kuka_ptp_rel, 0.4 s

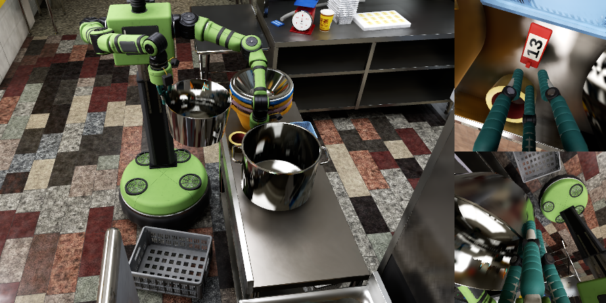R joints 106 -13 -84 39 -79 101 -123, 527 96 1140, -1 6 -100, -4 -100 -6, 8. L joints 75 64 -99 70 90 -78 -42, 435 482 839, -20 4 -98, 74 66 -12, 26. Torso joints 764. Camera 1793 166 1999, -74 10 -67, 12 99 1

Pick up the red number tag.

R: GRIP(0.0)
L: PTP_REL {A1 -1.19, A2 -0.25, A3 -0.07, A4 -0.52, A5 -0.01, A6 1.23, A7 -0.20}
